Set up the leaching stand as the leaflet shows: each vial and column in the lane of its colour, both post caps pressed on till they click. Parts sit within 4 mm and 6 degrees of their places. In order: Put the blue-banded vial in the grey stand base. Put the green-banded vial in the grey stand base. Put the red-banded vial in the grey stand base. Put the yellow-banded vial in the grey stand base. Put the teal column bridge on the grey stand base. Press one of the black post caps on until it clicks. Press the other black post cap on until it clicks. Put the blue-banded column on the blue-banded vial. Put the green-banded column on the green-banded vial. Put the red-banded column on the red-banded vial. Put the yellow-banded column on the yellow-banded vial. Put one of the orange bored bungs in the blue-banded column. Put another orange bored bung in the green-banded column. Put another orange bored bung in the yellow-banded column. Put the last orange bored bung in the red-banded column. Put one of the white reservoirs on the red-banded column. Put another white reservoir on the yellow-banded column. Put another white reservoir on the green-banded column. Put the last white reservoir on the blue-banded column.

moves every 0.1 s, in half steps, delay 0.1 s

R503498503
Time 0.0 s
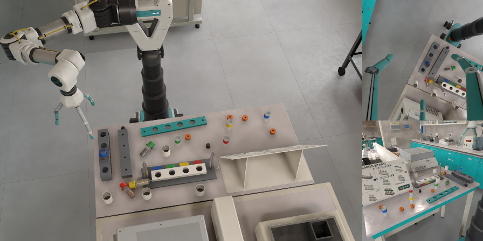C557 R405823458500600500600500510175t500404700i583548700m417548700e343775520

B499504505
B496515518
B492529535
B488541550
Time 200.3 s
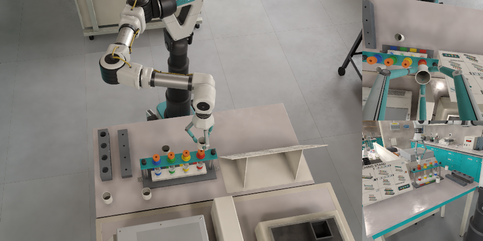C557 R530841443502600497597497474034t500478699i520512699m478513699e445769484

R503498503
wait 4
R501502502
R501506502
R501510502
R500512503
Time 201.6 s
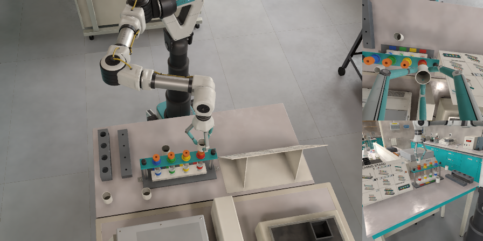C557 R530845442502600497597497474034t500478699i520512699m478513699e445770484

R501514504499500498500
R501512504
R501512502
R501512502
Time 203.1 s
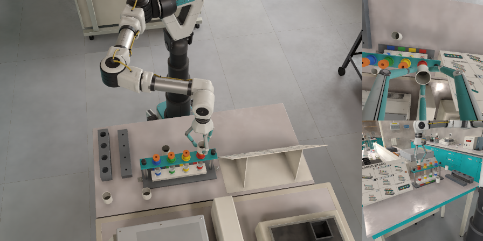C557 R530849442503600497597496474039t500476699i522513700m476515699e445773484

Rt500492500i506503500m494503500
Rt500492500i507503500m494503500
Rm496502500
Rm500499500
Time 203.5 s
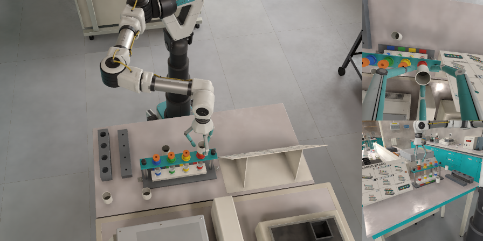C557 R530849443503600497597496474054t500467699i529517700m471517699e445773484

Rt500499500m501499500
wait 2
R503472503
R498446504t500499500i501501500m499501500
R486416512500494500500e484464506
R466410522501488502500e465460512
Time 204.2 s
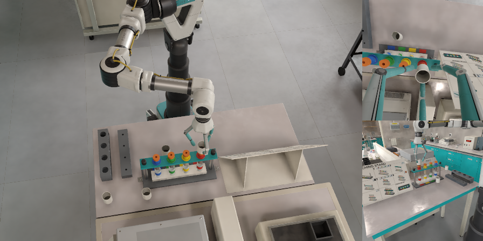C557 R530845443503600497597496475055t500466699i529517700m471517699e444770484

R438448538501480502500e435476519
R414504550503472503500
R398550556501468504500
R394572557503466503500
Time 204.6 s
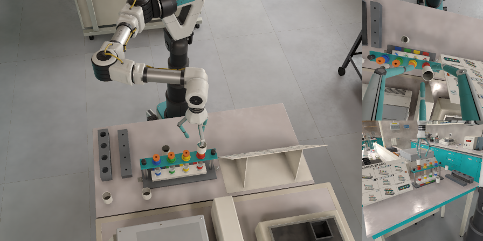C557 R520838448502600497599497486056t500466699i530517700m470517699e432768488

R395580559503466503500
R398584559503466503500
R407592554503468503500
R418604549503472503500
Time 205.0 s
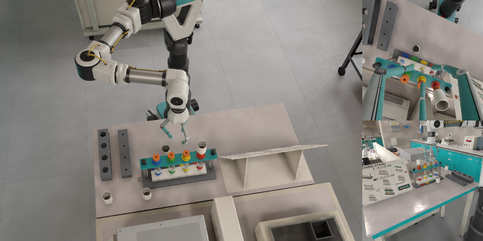C557 R502852457501600499600499506056t500466699i530517700m470517699e415775495

R438618538503480503500e451536532
R458626525501486502500
R477618517
R489598509
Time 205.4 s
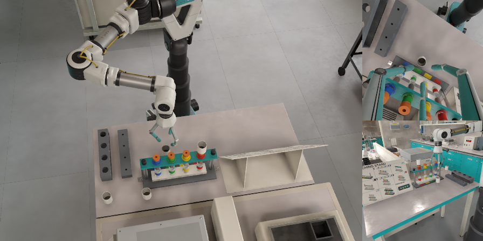C557 R492872463500600500598500517056t500466699i530517700m470517699e409782499

R497564505
R501532504498500501500
hold
hold
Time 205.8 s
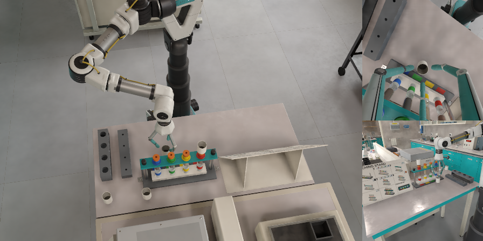C557 R491882463500600500598500518056t500466699i530517700m470517699e410785499

hold
hold
R500514503
R500530503
R500544503
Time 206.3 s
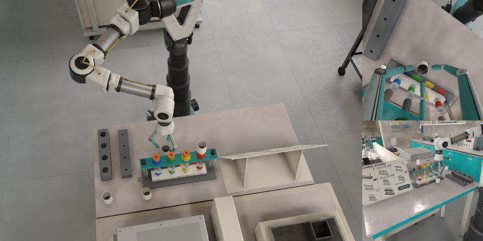C557 R491884464500600500598500518056t500466699i530517700m470517699e411786499

R501546502
R501544502
R501538502
R501524502
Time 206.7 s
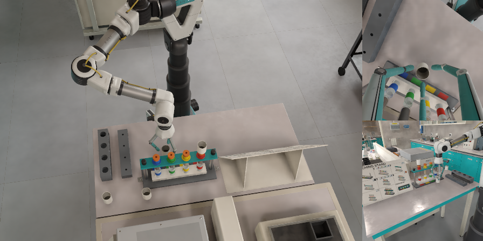C557 R491892463499600500598501518056t500466699i530517700m470517699e412789498

R501512504
hold
Rt500502500i497498500m502498500
Rt500505500i495497500m504497500
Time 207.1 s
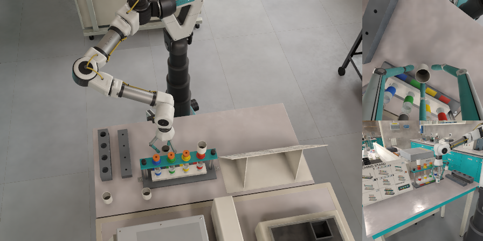C557 R491894463500600500598500518056t500466699i530517700m470517699e412790498

hold
Rt500505500i495497500m504498500
Rt500505500i495497500m504498500
Ri495497500m504498500
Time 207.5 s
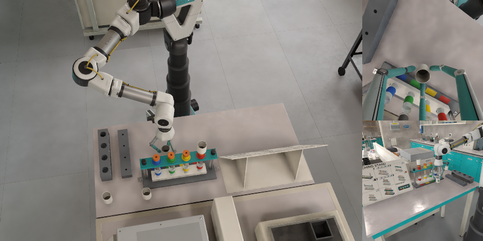C557 R491894463500600500598500518043t500472699i523514700m475514699e412790498

Rt500505500i495497500m504498500
Rt500505500i495497500m504498500
Rt500503499i496497498m504498499
Rt500506498i490494496m510494497
Rt500511496i484490494m516490494
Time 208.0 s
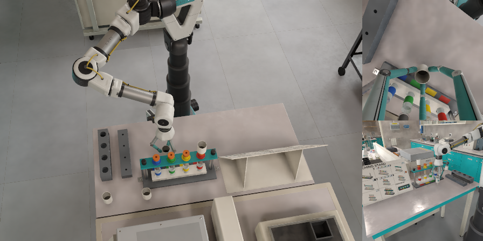C557 R491894463500600500598500518036t500476699i520512700m478513700e412790498

Rt500512496
hold
Rt500511497
hold
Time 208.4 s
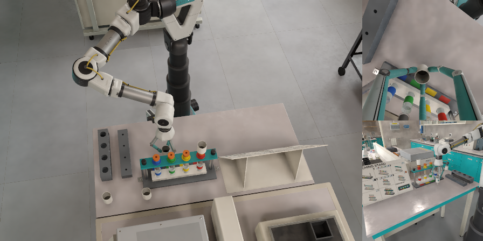C557 R491894463500600500598500518034t500477698i519511699m479513699e412790498

hold
R500476503
R500452503e488476505
R501418502
R503394503
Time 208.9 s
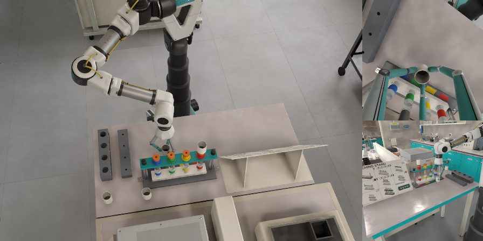C557 R491888463500600500598500518034t500477698i519511699m479512699e411787499

R507378499500502500500
R510370494500504500500
R520370486500508500500
R527372477500512500500e517456486
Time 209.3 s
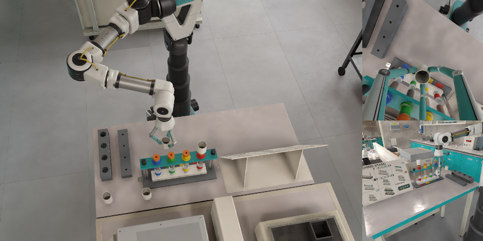C557 R492868462500600499599500516034t500477698i519511699m479512699e409780499

R541380465500516500500e536456477
R552388453500520500500e551454470
R564400442499526498500e564464464
R573410435497530500500i484492495e577466460
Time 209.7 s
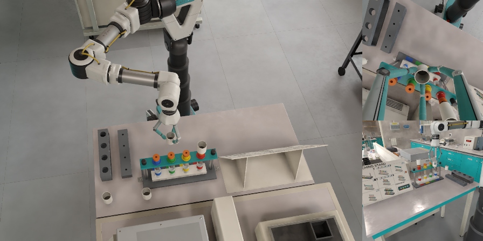C557 R500850454500600499600500505034t500477698i519511699m479512699e417773495

R578418431497532500500e581470462
R576430432497532500500e583472465
R559462446496526498500
R541500465497518500500
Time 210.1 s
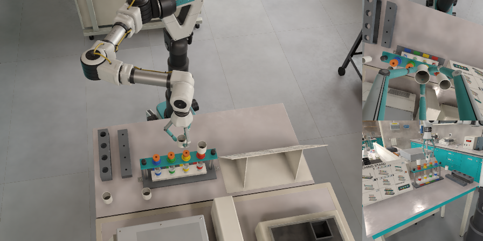C557 R512838443501600498599499487034t500477698i519512699m478512699e430768488

R520516483
R510514494
hold
R503500503
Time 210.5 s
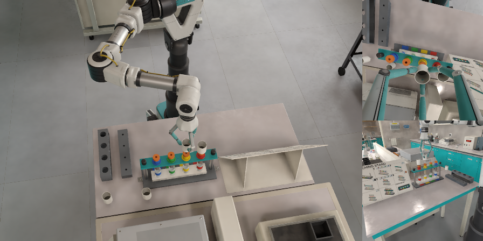C557 R514841440500600497599499483034t500477698i519512699m478512699e434769487

R500498503499500498500
R500498503
hold
hold
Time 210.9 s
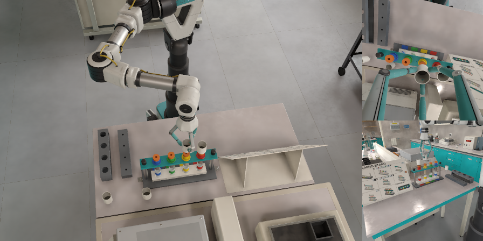C557 R514841440501600497599499483034t500477698i519512699m478512699e433769487

R501500504
R501504504498500501500
R501508504
R501512504
R501512504
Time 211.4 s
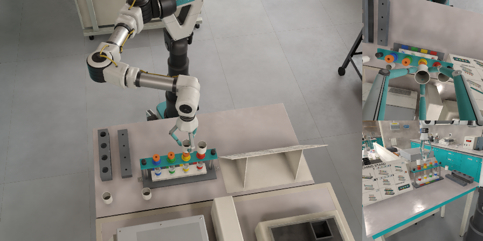C557 R514842440501600496599499483034t500477698i519512699m478512699e433770487

R501512504
R501512504
R501512504i485490495m516490495
R501512502
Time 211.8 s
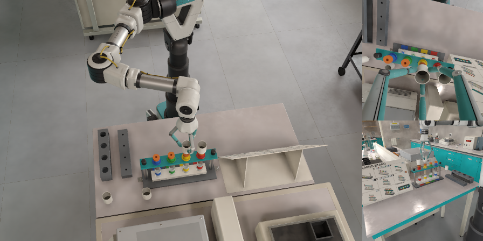C557 R514845440500600496599499483034t500477698i519512699m478512699e433771487

R501512502
R501512502
R501512504
R501512504
